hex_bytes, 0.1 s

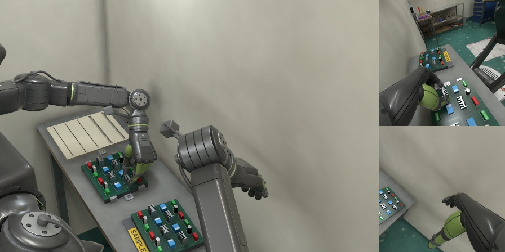R 112 631 615, 0 100 0, 74 0 68, 96, tips 15 -12 123, 21 106 124, 4 106 125, -13 107 122, -28 104 102. L -125 895 957, -32 92 -21, -57 -1 82, 9, tips 16 -30 124, 15 -63 125, 7 -45 63, -10 -43 56, -22 -42 51. Base. Camera 940, 3 59 81, 100 -6 0

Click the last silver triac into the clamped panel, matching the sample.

8008008008008008000008008008008008008008008008008008008008008008007FC801801800800800FFF800800800800800800800800800800800800800800800800800800
